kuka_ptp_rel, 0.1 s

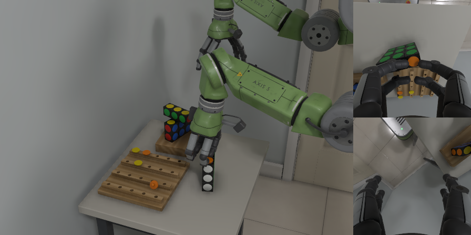R joints 9 -26 86 54 116 153 57, 460 -260 966, 0 0 -100, 65 76 0, 126, tips 18 -74 147, 18 74 147, -18 74 147, -18 -74 147. L joints -17 -46 80 68 35 -119 -36, 409 120 871, 13 6 -99, 4 100 7, 17, tips 19 18 131, 18 -14 131, -18 -10 130, -18 12 129. Torso joints 740. Base. Camera 156 949 1518, 31 -80 -52, -94 -35 -2

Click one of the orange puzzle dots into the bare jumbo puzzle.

L: PTP_REL {A1 0.06, A2 0.05, A3 -0.14, A4 -0.01, A5 -0.07, A6 0.15, A7 -0.14}
L: GRIP(13.9)
L: SET_thumb({thumb_x 0.0, thumb_y 2.0, thumb_z 1.0})
L: SET_index({index_x 0.0, index_y -1.5, index_z 0.9})
